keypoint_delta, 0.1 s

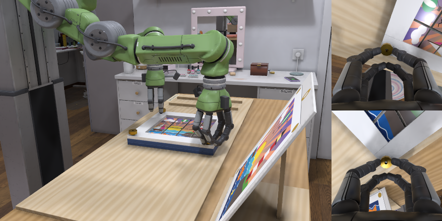R 123 344 843, 0 100 -1, 86 0 51, 19, tips 17 -19 147, 18 16 146, -18 5 142, -18 -5 142. L -45 344 1170, 0 100 0, -3 0 -100, 19, tips 18 17 146, 18 -18 146, -18 -7 143, -18 5 142. Base. Camera 400, -1 29 96, 100 3 0

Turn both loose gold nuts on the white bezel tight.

R501500500513500509487500493t501516494i499481492m500490495r500510495 L502500500501500515500500485t500488495i503518493m500509496r500491496 B500500500
